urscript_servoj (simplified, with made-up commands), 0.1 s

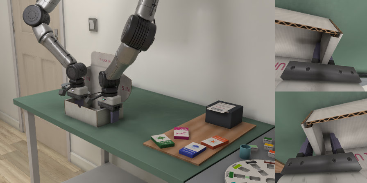R joints -39 15 -54 86 -29 -54 68, -106 -68 825, 0 1 -100, -2 100 1, 50. L joints -39 25 -54 89 -25 -49 74, -110 152 823, 0 0 -100, -2 100 0, 9. Torso joints 653. Base. Camera -997 -1097 1339, 69 67 -28, 70 -72 1
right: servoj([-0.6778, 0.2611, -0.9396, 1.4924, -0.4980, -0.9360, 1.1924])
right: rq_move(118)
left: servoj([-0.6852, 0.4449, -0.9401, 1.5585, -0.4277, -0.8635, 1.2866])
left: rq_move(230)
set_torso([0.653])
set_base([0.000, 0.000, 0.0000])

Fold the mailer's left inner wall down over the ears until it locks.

right: servoj([-0.6777, 0.2636, -0.9388, 1.4949, -0.4966, -0.9367, 1.1913])
left: servoj([-0.6769, 0.4387, -0.9420, 1.5440, -0.4255, -0.8557, 1.2833])
left: rq_move(236)
set_base([0.000, 0.000, 0.0001])
